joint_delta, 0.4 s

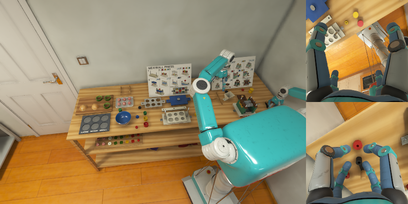R joints 3 81 -25 90 80 -68 2, 319 -595 68, -1 -1 -100, 100 5 -1, 37, tips 0 -25 123, 25 0 123, 0 25 123, -26 0 123. L joints 109 16 -71 59 -75 99 -23, 468 -40 418, 1 0 -100, -1 -100 0, 126, tips 0 73 123, 73 0 123, 0 -73 123, -73 0 123. Torso joints 598. Base. Camera -182 633 1211, 62 -19 -76, -34 -94 -4

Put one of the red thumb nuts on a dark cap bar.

R505484491490486504501501t500500500i501500499m500500500r500500500 L500500500499500500500500 B500500500
